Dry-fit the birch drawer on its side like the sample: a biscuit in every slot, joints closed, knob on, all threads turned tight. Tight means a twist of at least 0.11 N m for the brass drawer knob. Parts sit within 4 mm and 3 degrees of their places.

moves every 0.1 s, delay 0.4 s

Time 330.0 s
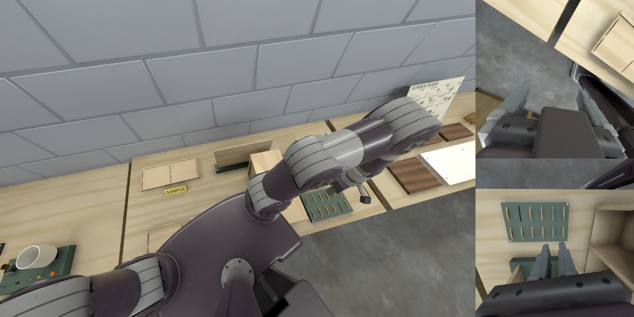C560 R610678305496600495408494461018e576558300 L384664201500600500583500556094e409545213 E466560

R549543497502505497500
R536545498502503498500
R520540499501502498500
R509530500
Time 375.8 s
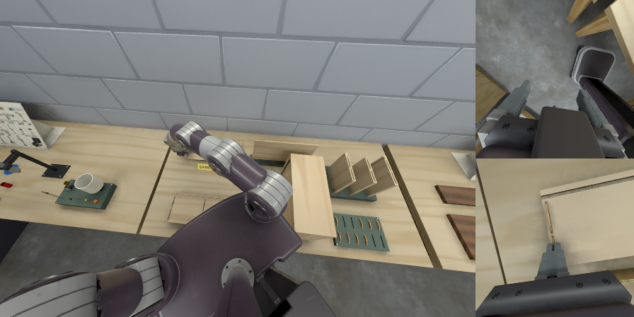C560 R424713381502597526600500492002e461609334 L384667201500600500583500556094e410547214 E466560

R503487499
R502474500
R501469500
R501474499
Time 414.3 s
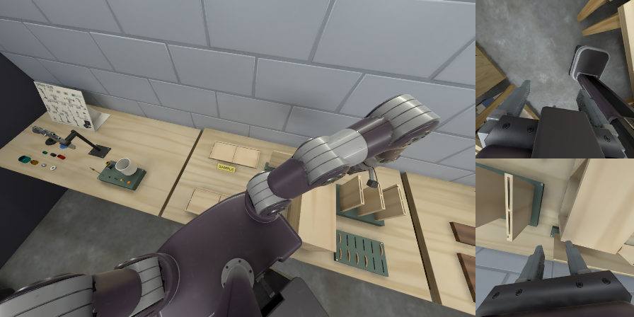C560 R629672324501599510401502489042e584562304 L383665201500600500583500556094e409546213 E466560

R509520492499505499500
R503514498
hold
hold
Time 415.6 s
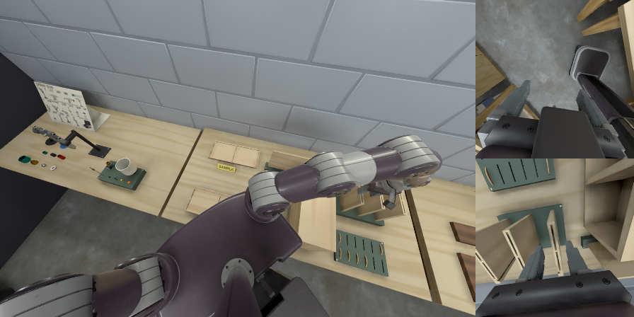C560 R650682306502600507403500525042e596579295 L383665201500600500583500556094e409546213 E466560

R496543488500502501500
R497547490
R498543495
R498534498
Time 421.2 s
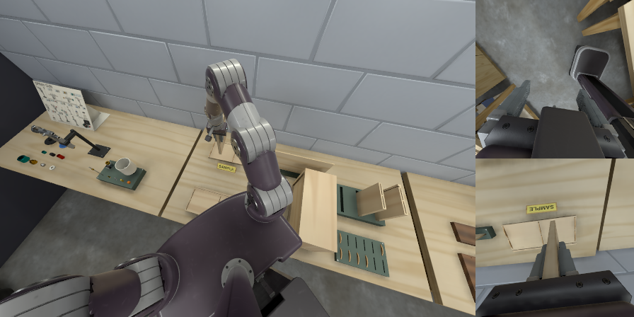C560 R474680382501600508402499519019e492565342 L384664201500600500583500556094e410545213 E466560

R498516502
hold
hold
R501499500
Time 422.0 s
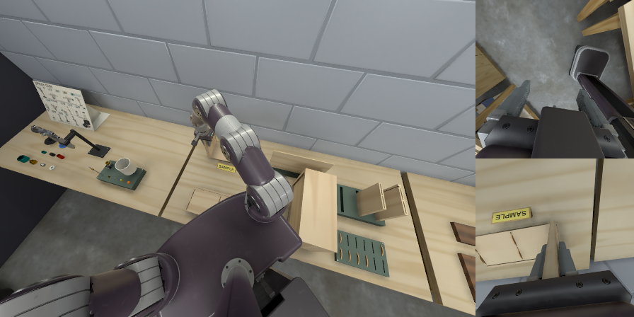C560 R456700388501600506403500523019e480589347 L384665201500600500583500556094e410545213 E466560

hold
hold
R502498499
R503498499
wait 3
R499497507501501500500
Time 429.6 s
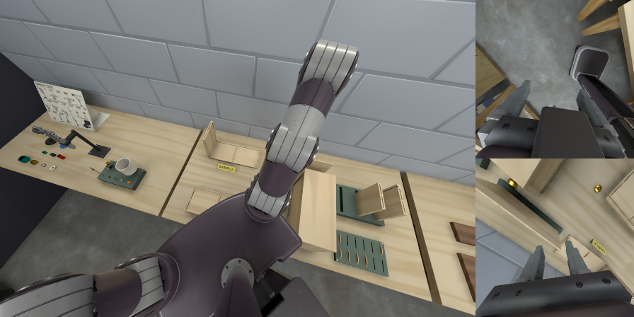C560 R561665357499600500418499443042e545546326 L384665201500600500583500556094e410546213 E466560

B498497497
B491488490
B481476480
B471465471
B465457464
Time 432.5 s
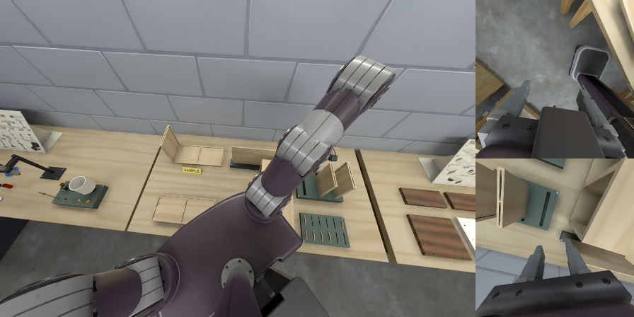C560 R592668346499600503406500466042e564552320 L383665201500600500583500556094e409546213 E466560

R566507477501515499500
R555509481501513499500
R541512485501510499500
R524517491501506499500
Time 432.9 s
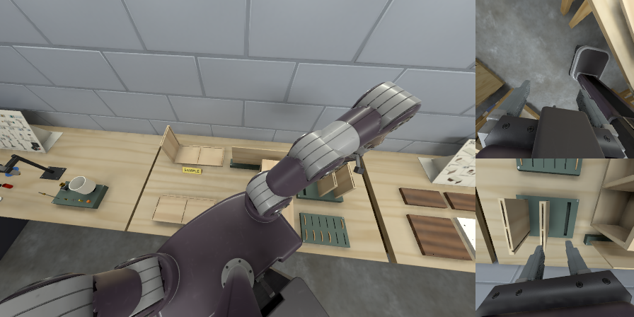C560 R621672336499600505401500489042e579561313 L383665201500600500583500556094e410546213 E466560

R512520496
R503514500500501499500
hold
hold
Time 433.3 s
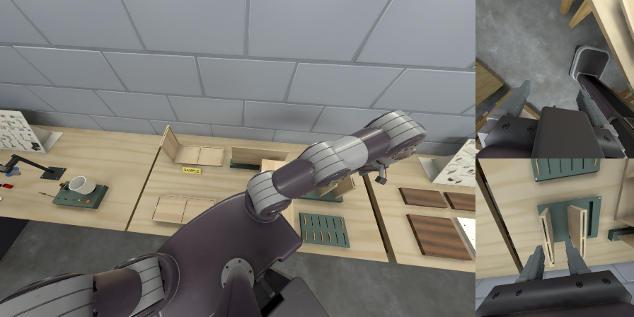C560 R643676328499600507400499507042e591575307 L383665201500600500583500556094e409546213 E466560

R499499500
hold
hold
hold
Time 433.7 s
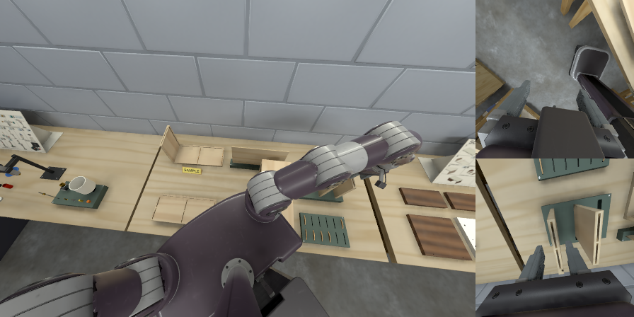C560 R646682326500600507400499509042e594581307 L383665201500600500583500556094e409546213 E466560

hold
R498499501
R497499501
hold
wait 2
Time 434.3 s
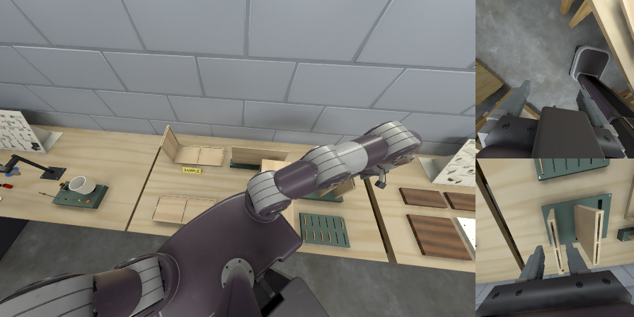C560 R646682326500600507400500509042e594581307 L383665201500600500583500556094e409546213 E466560

R498513493500501499500
R497529485
R497543484500501500500
R498548488
R499545494
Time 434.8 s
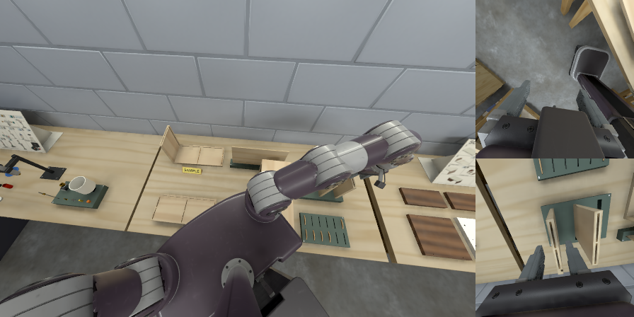C560 R646682327500600507400500509042e593580307 L383665201500600500583500556094e409546213 E466560

R499535497
R499520499
hold
hold
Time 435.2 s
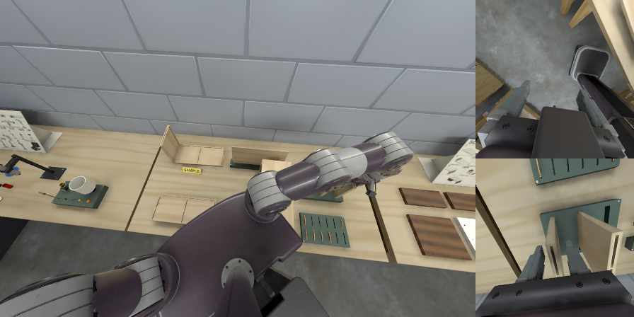C560 R645698321500600507401500511042e597590305 L383665201500600500583500556094e409546213 E466560

R499498500500500499460
R499499500500500499460
R499499500500500500463
hold
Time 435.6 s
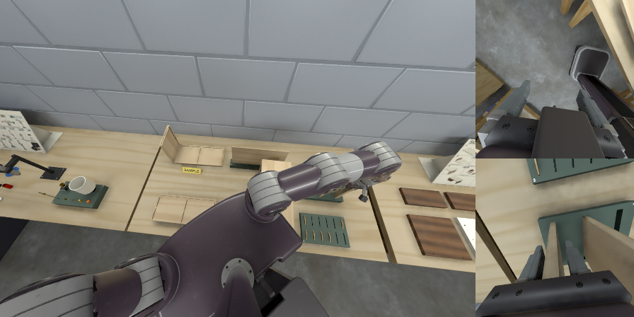C560 R645708320501600507401500511042e598599304 L383665201500600500583500556094e409546213 E466560

R499497501
R499486501
R499473500
R499467500
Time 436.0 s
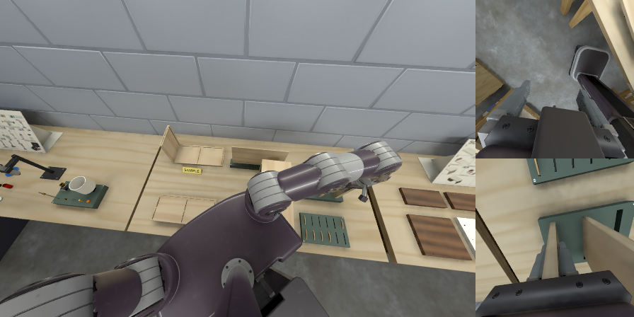C560 R645708320501600507401500511019e599598305 L383665201500600500583500556094e409546213 E466560

R498469500
R498480500
hold
hold
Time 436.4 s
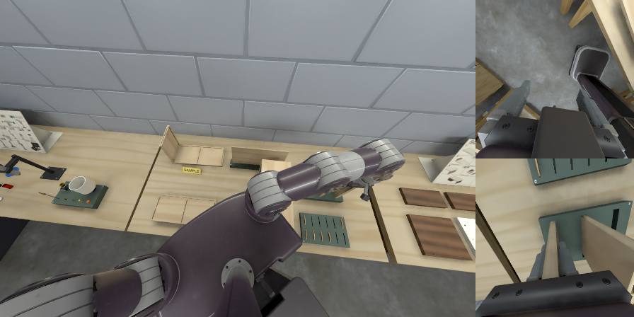C560 R645703320501600507401500511019e597594304 L383665201500600500583500556094e409546213 E466560

R500498501
R499495502
R495483506500501498500
R490468511500501497500
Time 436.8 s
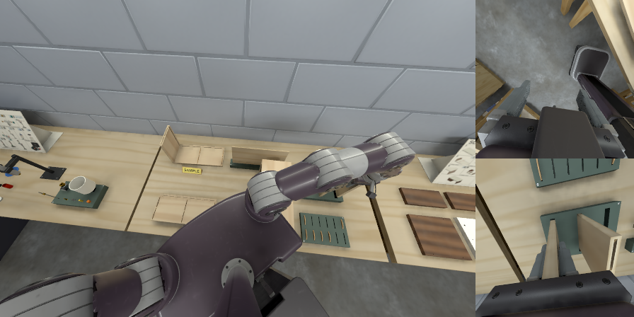C560 R645695320501600507401500511019e596588304 L383665201500600500583500556094e409546213 E466560

R485450518501501496500
R480439523501501496500
R475434527500501496500
R472435529500501497500
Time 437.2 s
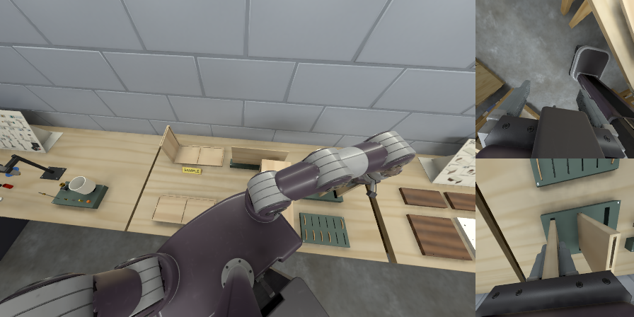C560 R644693321502600506401501511019e595585305 L383665201500600500583500556094e409546213 E466560

R468438530501501497500
R464441531502501497500
R459446532502500498500
R455449534502499499500
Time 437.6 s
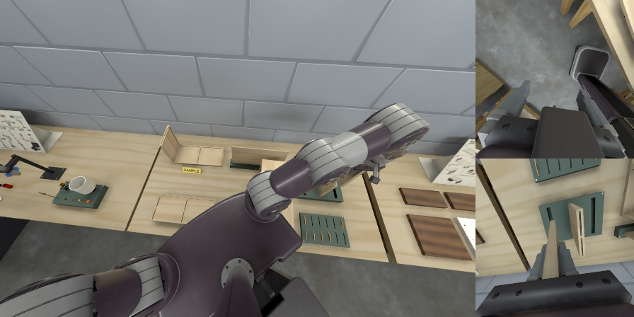C560 R638671330508599506401508513019e584565308 L383665201500600500583500556094e409546213 E466560

R451455535502499499500
R447459536503498499500
R443465536503497500500
R440470535503496500500
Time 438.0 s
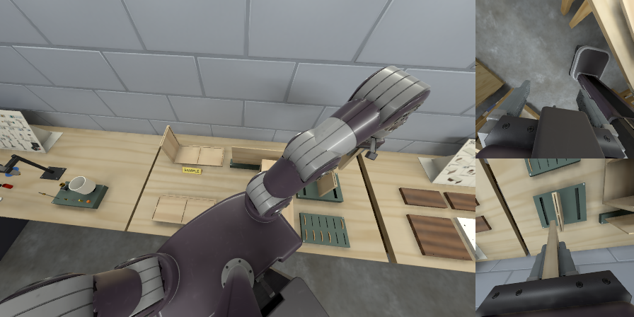C560 R624647342513599507402512514019e567548310 L383665201500600500583500556094e409546213 E466560

R437477535503496501500
R435484534503495502500
R433491533502494502500
R432496532502494502500
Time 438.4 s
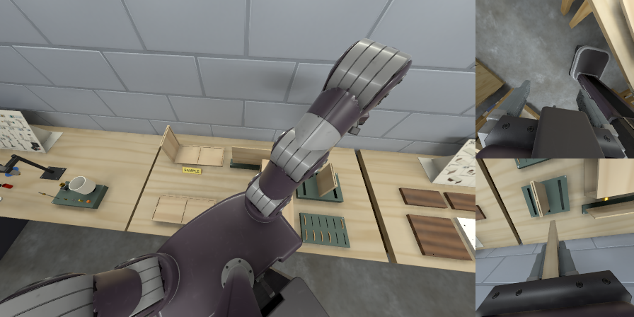C560 R603630357515598510402514511019e550539310 L384665201500600500583500556094e410546213 E466560

R430503529502495503500
R430509527502495504500
R430515524501495504500
R431519522501496504500
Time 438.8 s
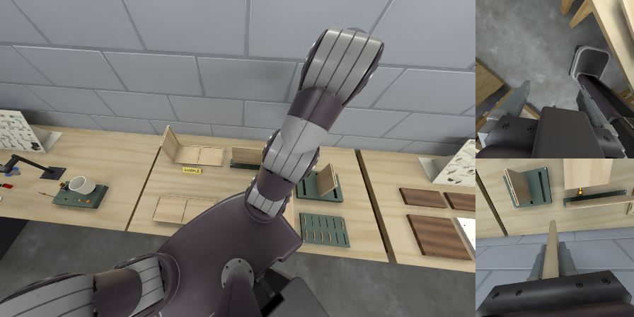C560 R577623371514598513401513505019e538535310 L384665201500600500583500556094e410546213 E466560

R432525518501497504500
R434530515500497504500
R435536511499498504500
R438540508499500503500
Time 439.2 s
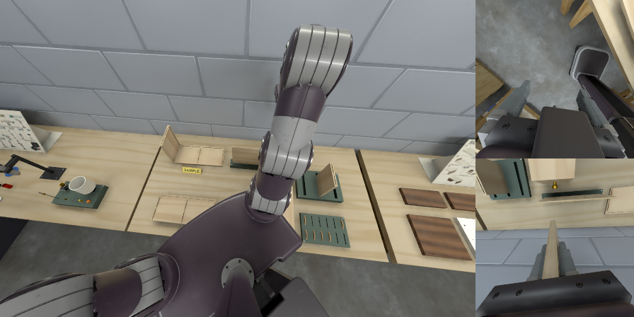C560 R549627383510598515401510498019e530536314 L384665201500600500583500556094e410546213 E466560

R442545503499502503500
R444548498499502503500
R449552493499503503500e470526527 Le501500500
R454555488498504503500
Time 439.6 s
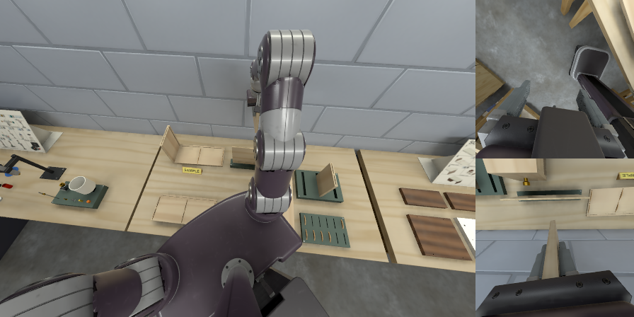C560 R521639389505599514400506494019e521541324 L384665201500600500583500556094e410546213 E466560

R460558483498505503500
R466561478498506502500
R473560476499506501500
R480558477499505501500
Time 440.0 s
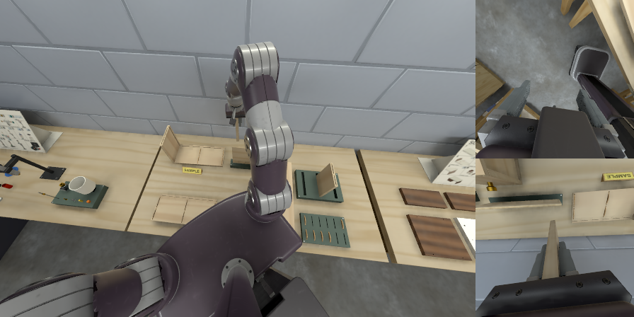C560 R498660389503599512400503498019e509552336 L384666201500600500583500556094e410546213 E466560

R489548485499503501500
R496535492500502501500
R499518498
hold
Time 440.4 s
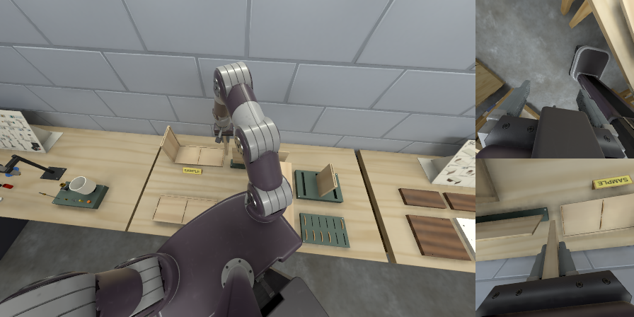C560 R484686381502600508400501506019e497567344 L384666201500600500583500556094e411547213 E466560

hold
hold
R501498499
hold
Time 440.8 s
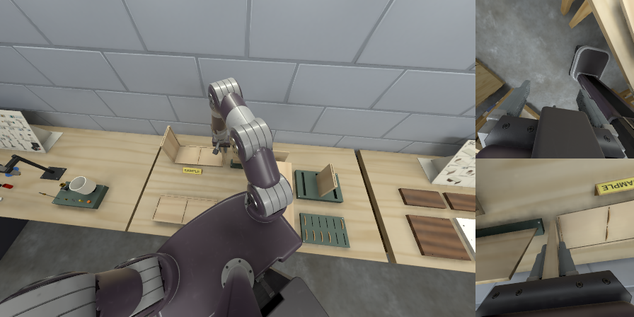C560 R481701377501600507400500509019e492579347 L384666201500600500583500556094e411547213 E466560

hold
hold
hold
hold
hold
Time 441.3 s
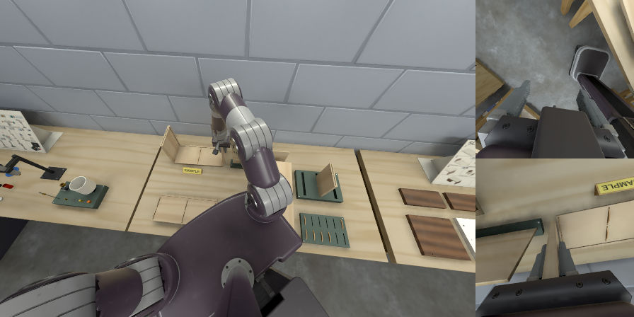C560 R481701377501600507400500509019e492579347 L384666201500600500583500556094e410547213 E466560

R503498499
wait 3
R492498497
R484499495500499501500
R487500496
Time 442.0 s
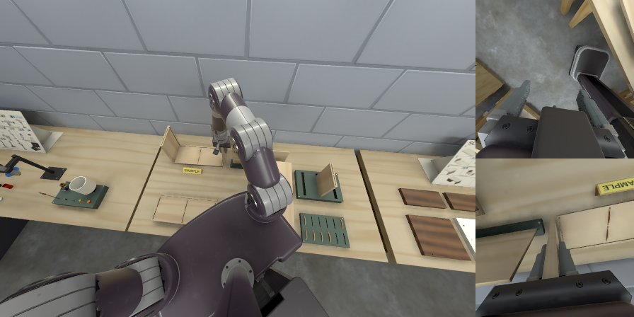C560 R481701377501600507400500509019e492579347 L384666201500600500583500556094e410547213 E466560

R495501498
hold
hold
hold
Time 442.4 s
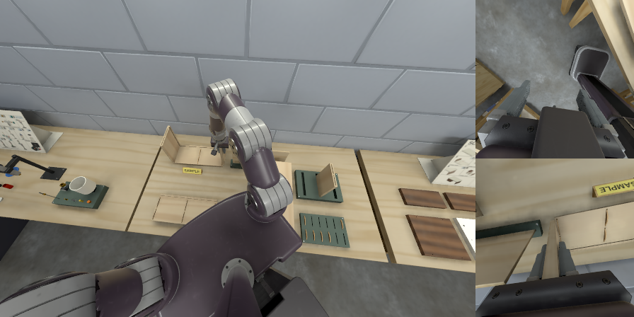C560 R477702376500600506400500508019e489580346 L384666201500600500583500556094e410547213 E466560

hold
R501500499
R501502499
R501503499
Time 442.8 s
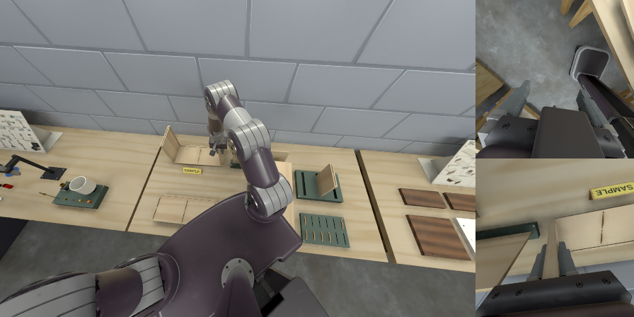C560 R476702376500600506400500508019e489580346 L384666201500600500583500556094e411547213 E466560

R501503500
R501502500
R501502500
hold
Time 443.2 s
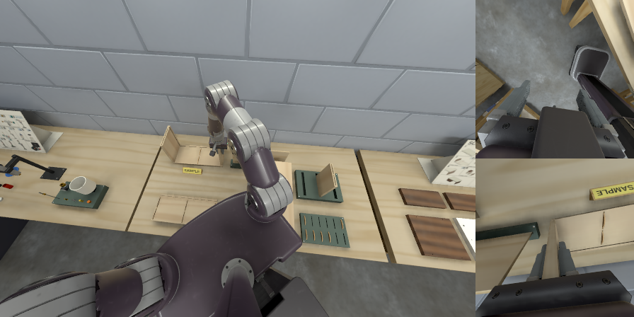C560 R476703375500600506400500508019e489581347 L384666201500600500583500556094e411547213 E466560

hold
hold
R501500500
R502498500
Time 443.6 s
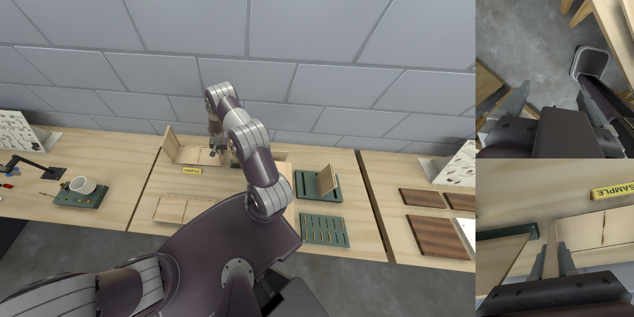C560 R476704376500600506400500508019e489582347 L384666201500600500583500556094e410547213 E466560

hold
R501498500
hold
hold
hold
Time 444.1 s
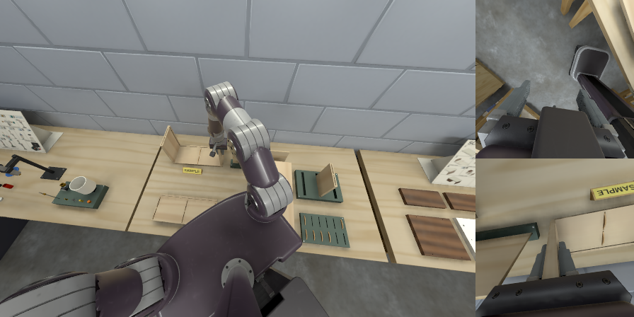C560 R476704376500600507400500508019e489582347 L384666201500600500583500556094e410547213 E466560

hold
R502499499
R503500499
hold
R503500500
R503500500
R502500500
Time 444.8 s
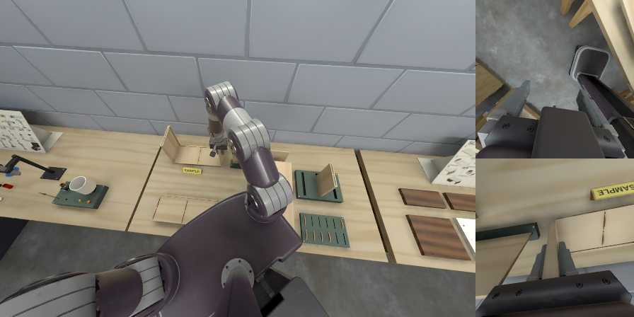C560 R477704375500600507400499508019e489582347 L384666201500600500583500556094e411547213 E466560

R500500500
R499499500
R498500500
R498500500
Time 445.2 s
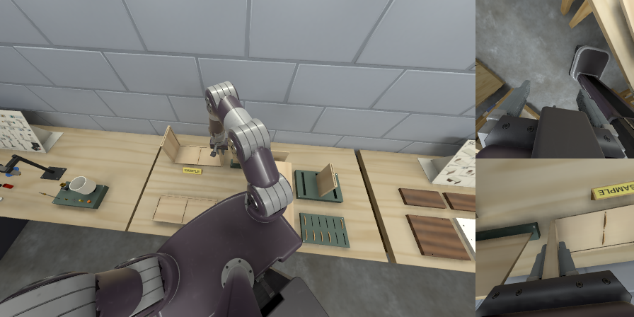C560 R477704376500600507400499508019e490582347 L384666201500600500583500556094e410547213 E466560

R498499500
R498499500
hold
R501500500
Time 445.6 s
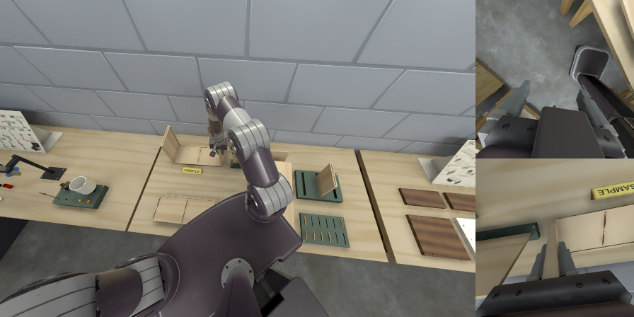C560 R476704376501600507400500508019e489582347 L384666201500600500583500556094e410547213 E466560

R503499499
R504499499
hold
hold
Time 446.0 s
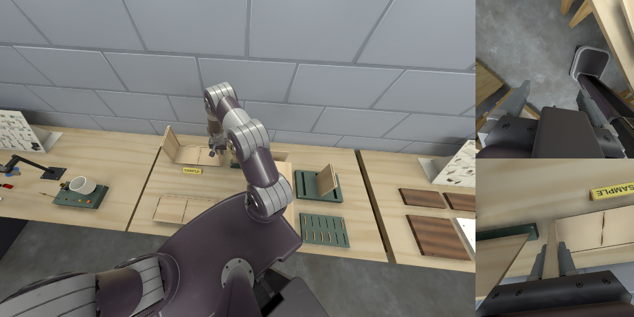C560 R475704376500600506400500508019e489582347 L384666201500600500583500556094e411547213 E466560

hold
hold
hold
R502501500
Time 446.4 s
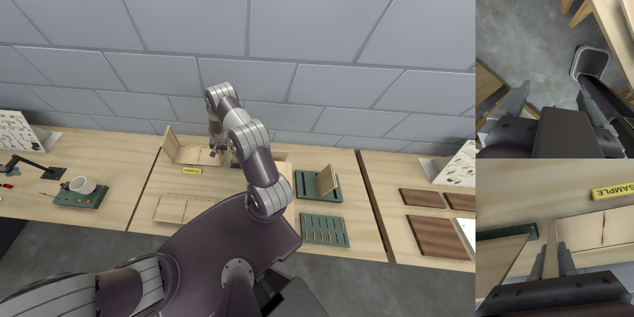C560 R476705376499600507400499508019e489582347 L384666201500600500583500556094e411547213 E466560

R502503500
R502506500
R502508500
R502508500
R502509500
R502509500
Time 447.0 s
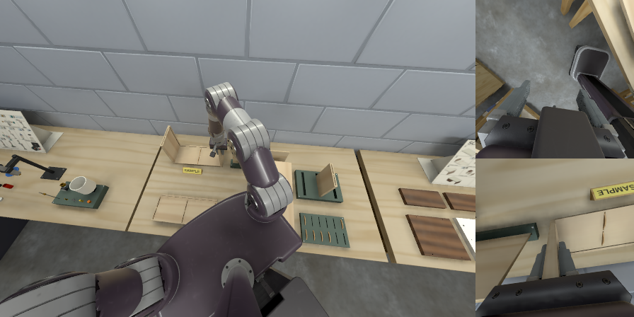C560 R476705376500600507400499508019e489583347 L384666201500600500583500556094e411547213 E466560

R502510500498500499500
R502511500
R503512499498500500500
hold
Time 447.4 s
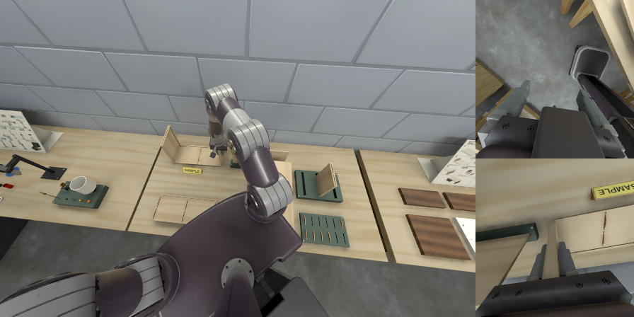C560 R476707377500600508400499508019e489584349 L384666201500600500583500556094e410547214 E466560

hold
hold
R502506499
R502501499498500499523
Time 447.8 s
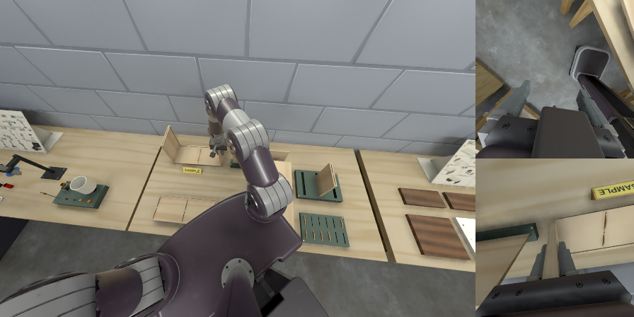C560 R476707377500600507400499508019e489585349 L384667201500600500583500556094e410547214 E466560

R502500499
hold
hold
R501496499
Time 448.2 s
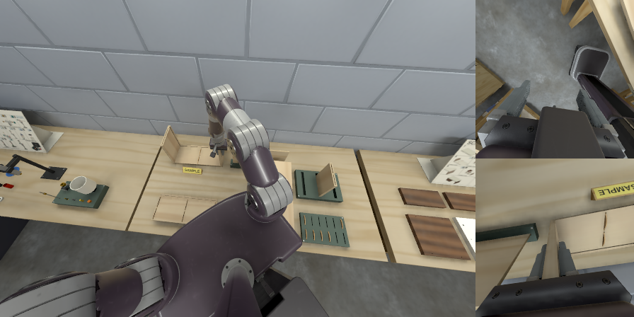C560 R476707377499600507400499508019e489584349 L384666201500600500583500556094e410547214 E466560

R501483499
R502466499
R502447499
R502436499500499501500
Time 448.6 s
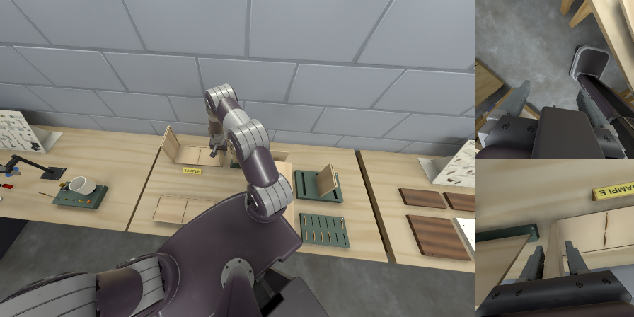C560 R476707375500600505400500508042e489584348 L384666201500600500583500556094e411547213 E466560

R503437501505494503500
R504446504510488506500
R506462507517485507500
R507474509522485506500e518479477
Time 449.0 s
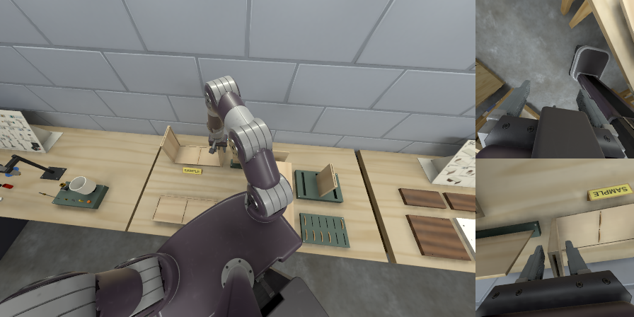C560 R476694375500600506400500508042e491573344 L384666201500600500583500556094e411547213 E466560

R506485507519489505500e509492485 Le499500500
R504491504513493503500
R505493504511495501500
R504495503511496501500
